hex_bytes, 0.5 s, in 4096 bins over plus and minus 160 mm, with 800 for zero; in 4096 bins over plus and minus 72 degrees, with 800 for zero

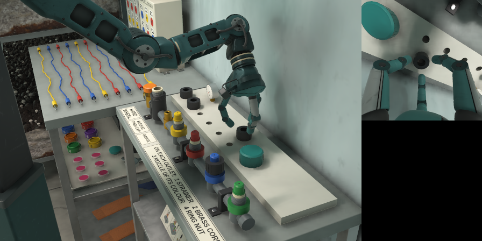R 142 540 950, 0 100 0, -33 0 95, 51, tips 0 -34 153, 29 17 153, -29 17 153. Base. Camera 1468, -2 48 87, 100 5 0

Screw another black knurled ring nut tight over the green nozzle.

7FF7FB931800800800A7E800800800800800800800800800800800800
